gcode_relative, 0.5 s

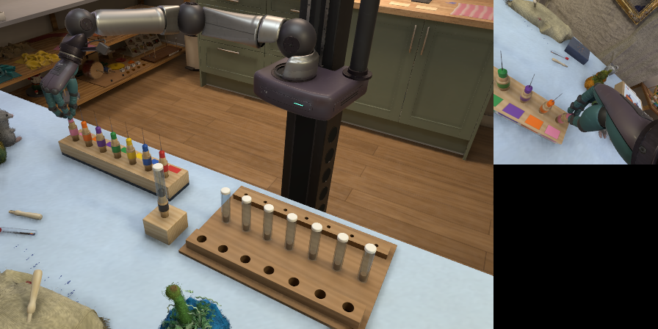R 619 -352 131, 0 0 -100, 99 16 0, 2, tips 15 37 125, 24 53 126, 7 55 126, -10 40 66, -22 39 60. Base. Camera 1062 639 666, -63 -52 -58, -64 77 1

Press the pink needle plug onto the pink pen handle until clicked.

G91 G1 X0.0 Y0.0 Z0.0 A0.0 B0.0 C0.0 S0.0
M100 (thumb) 0.6 6.1 -2.8
M100 (index) -0.8 -1.7 -1.6
M100 (middle) -0.1 -2.0 -1.9
M100 (ring) 0.0 -0.1 -2.7
M100 (little) 0.3 0.4 -1.4
